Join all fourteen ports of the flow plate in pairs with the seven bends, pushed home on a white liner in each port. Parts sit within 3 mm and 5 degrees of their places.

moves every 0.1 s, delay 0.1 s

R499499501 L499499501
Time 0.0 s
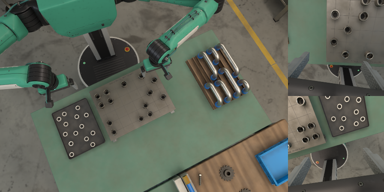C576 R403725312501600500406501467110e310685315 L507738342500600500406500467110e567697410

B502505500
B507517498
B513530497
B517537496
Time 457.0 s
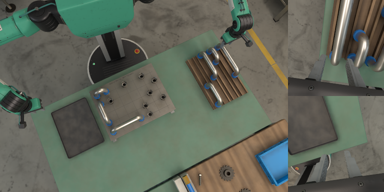C576 R359761296500600501405500470035e286710354 L609773394499600500411499455042e584704483

hold
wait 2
L498499500
hold
L499499500
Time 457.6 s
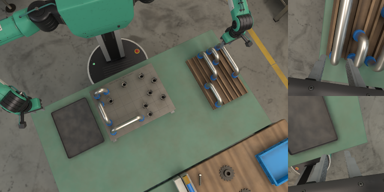C576 R359761296500600500405500470035e286710354 L608772394500600500411500455042e584704483

hold
hold
L501502497
L503506492
L507511483500501500500
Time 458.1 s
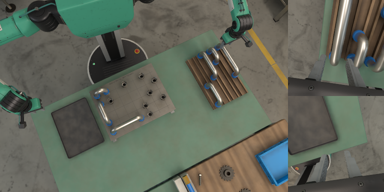C576 R359761296500600500405500470035e286710354 L609773393500600500411500455042e584704482

L511515476
L512517474
L511516475
L508512483
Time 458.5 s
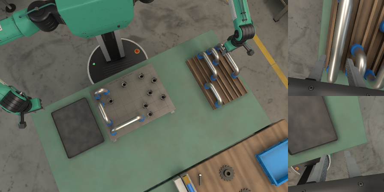C576 R359761296500600501405500470035e286710354 L613779384499600500410499456042e589707472

L504509491
L501505498
L500502500
hold
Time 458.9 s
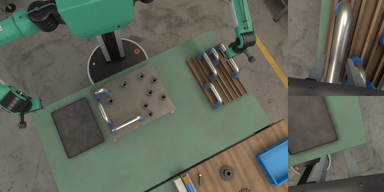C576 R359761296500600500405500470035e286710354 L616784378499600500410499456042e591709466

hold
L499499501500500499460
L499499501500500499460
L499499501500500500463
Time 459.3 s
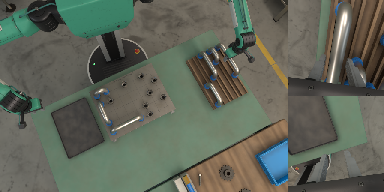C576 R359761296500600500405500470035e286710354 L616784378500600500410500456037e591709466

hold
L500497501
L500491501
L499481501
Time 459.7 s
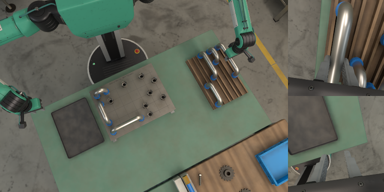C576 R359761296500600500405500470035e286710354 L616784378500600500410500456024e591709466

L498465500
L497451499
L493447497
L488453495500499500500
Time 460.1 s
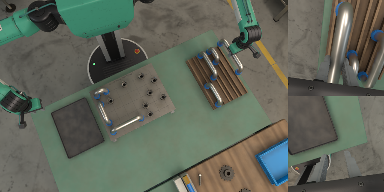C576 R359761296500600500405500470035e286710354 L615768378500600500410500456024e591708467

L477466490500497500500
L465479484500494500500
L456488481500492500500
L451492479500491500500
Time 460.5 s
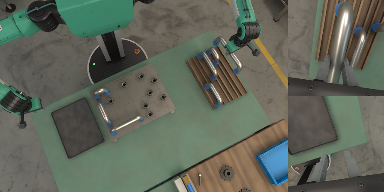C576 R359761296500600500405500470035e286710354 L604755373500600500414500450024e591708465

L449493479500490500500
L449493479499490501500e507503473
L450493479499490501500e506501469
Re501499499 L450493478500490501500e505501465
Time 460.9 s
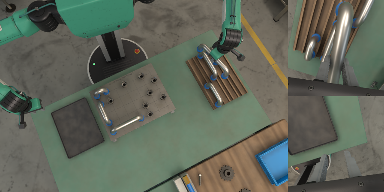C576 R359761296500600501405500470035e286710354 L582753363500600500422500437024e594710456

L449493478500490500500e505502460
L449493478500490500500e504502458
L450493479500490501500e501501456
L450493479500491501500
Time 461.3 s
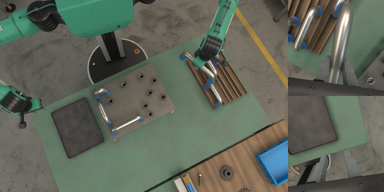C576 R359761296500600501405500470035e286710354 L560751352500600500433500426024e596710439

L450493479500491500500
L450493479499490500500
L450493479499490500500
L450493479500490501500e487496448
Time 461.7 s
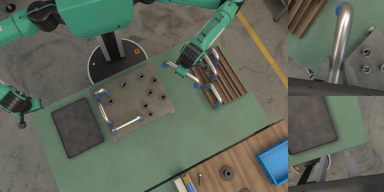C576 R359761296500600500405500470035e286710354 L539748342501600500445500416024e594711418

L450493479500490501500
L451493479500490500500
L451494480500490500500
L451493480500490500500
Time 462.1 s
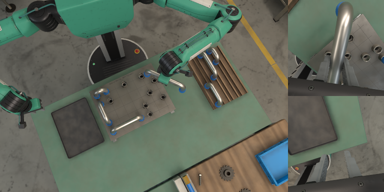C576 R359761296500600501405500470035e286710354 L517746332501600500459501409024e587709394

L450493480499490500500e469493452
L451493479499490501500e466491455
Re501501497 L451493479500490501500
L452493480500491500500
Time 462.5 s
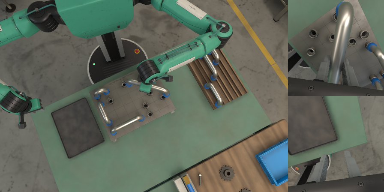C576 R359761296500600500405500470035e286711354 L495744322500600500474501403024e574707373

L453494480499491500500
L455497481499492500500
L466506486499495500500
L479518492499498501500
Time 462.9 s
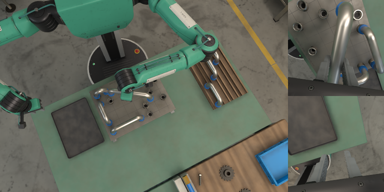C576 R359761296500600501405500470035e286710354 L474742313501600500487501401024e557704356

L491532497
L498541500
L501535501500500500500
L502522502
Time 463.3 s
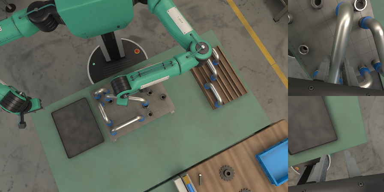C576 R359761296500600501405500470035e286710354 L470758311500600500488500401024e552711353

L501509502
hold
hold
L501498501
hold
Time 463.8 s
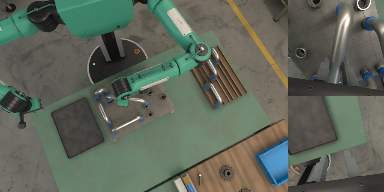C576 R359761296500600501405500470035e286710354 L470762311500600500488500401024e552715353

hold
L501498502
L502498502
hold
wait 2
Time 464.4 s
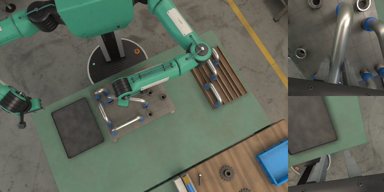C576 R359761296500600501405500470035e286710354 L471762311500600500488500401024e553715353

L500503501
L501507501
L501509501
L501509501
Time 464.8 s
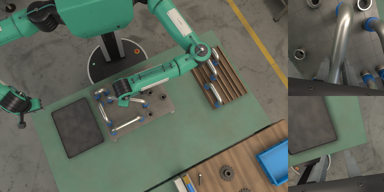C576 R359761296500600501405500470035e286710354 L471764311500600500488500401024e553716353

L500509501
L501509502
L501508502
L501506502e500501500
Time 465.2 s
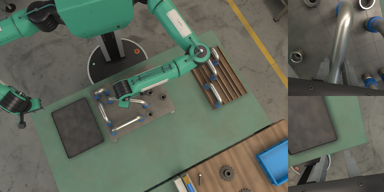C576 R359761296500600501405500470035e286710354 L471769311500600500488500401024e553719354

hold
hold
hold
hold
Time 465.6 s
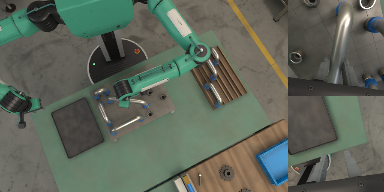C576 R359761296500600500405500470035e286710354 L471769311500600499488499401024e553718354

L501501502
L501500502500500500511
hold
L501499501
hold
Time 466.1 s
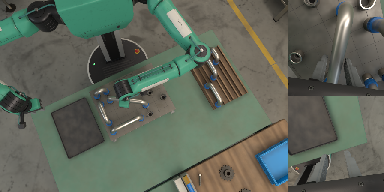C576 R359761296500600501405500470035e286710354 L471769311500600499488499401035e553718354

L500497502
L500491502
L501483501
L504472503
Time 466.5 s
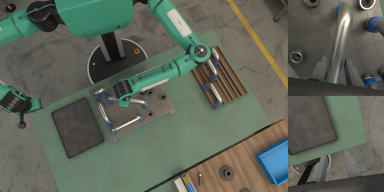C576 R359761296500600501405500470035e286710354 L471768311500600500488500401035e553718354

L508466506500501500500
L519473512500504500500
L531486520500506500507
L541494525500509500500e533496528
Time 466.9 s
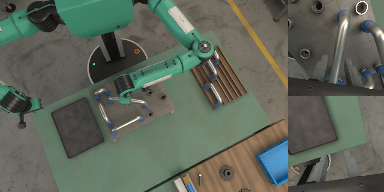C576 R359761296500600501405500470035e286710354 L475756313500600500485500401035e557712356

L545498528501512500500e536498534
L546500530501512500500e537501539
L546501530500512500500
L547504529500512500500
